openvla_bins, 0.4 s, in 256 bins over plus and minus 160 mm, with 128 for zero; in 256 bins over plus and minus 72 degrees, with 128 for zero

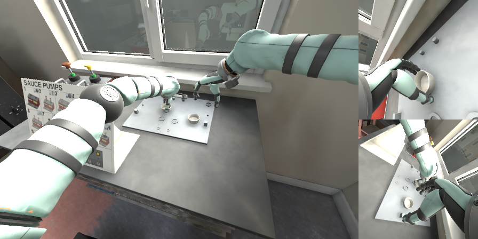R 94 -67 487, 4 73 68, -76 -42 50, 67, tips 13 -1 104, 20 79 105, 5 79 105. L -69 -71 741, -15 74 65, 12 67 -73, 66, tips 12 0 105, 20 -79 105, 6 -79 106. Base. Head 13 31. Camera 484, -5 -73 -68

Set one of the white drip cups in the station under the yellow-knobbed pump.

128 128 128 128 128 128 212 128 128 128 128 128 128 128 128 128 129 128 129 128 129 129 172 128 125 128 128 133 128 128 133 128 128 128 128 128 128
